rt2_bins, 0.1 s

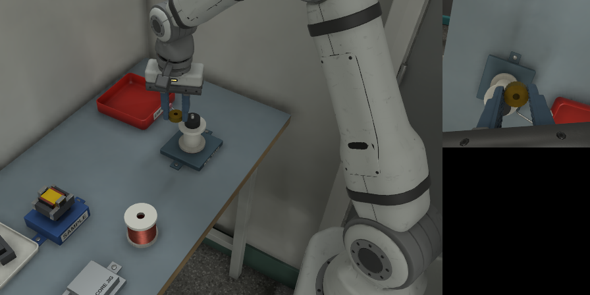R 507 -247 143, -1 0 -100, 97 25 -1, 29. Base. Camera 188 480 821, 20 -69 -70, -94 -33 5

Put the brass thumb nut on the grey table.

0 133 141 124 128 128 91 255 128 128 128
